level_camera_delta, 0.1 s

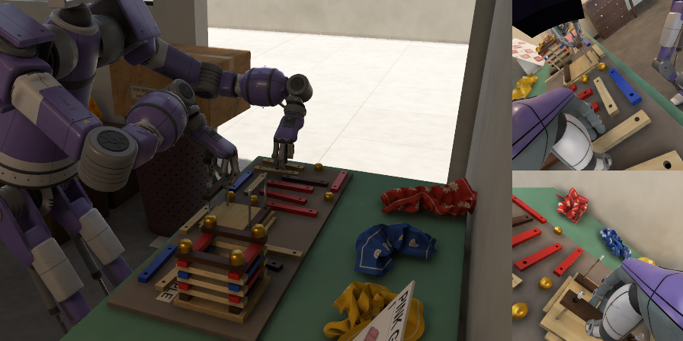R -80 524 1161, -1 100 -1, 94 0 -34, 15, tips 15 31 124, 23 61 125, 7 60 125, -10 42 56. L 80 588 1435, 0 100 0, 35 0 94, 28, tips 15 -25 125, 24 -69 125, 6 -68 125, -10 -40 66. Base. Camera 634, 0 39 92, 100 -1 0

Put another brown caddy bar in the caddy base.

R500536500500500500486t502519494i499491497m499491496r500500500 L500500500500500500501t500500500i500500500m500501500r500500500 B500500500
